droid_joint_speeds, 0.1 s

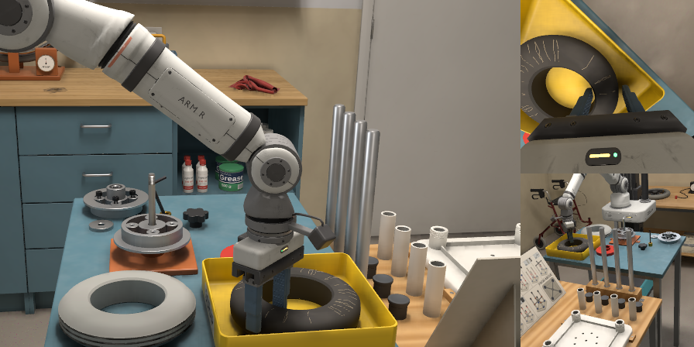R joints 5 48 79 0 53 -140, 698 -60 43, 0 0 -100, -71 -70 0, 55. Torso joints 489. Base. Camera 511 -932 534, 18 94 -30, 98 -18 4

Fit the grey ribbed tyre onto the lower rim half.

[-0.02, -0.12, -0.01, 0.00, 0.14, 0.02, 0.50, -0.001, 0.000, 0.000, 0.00]
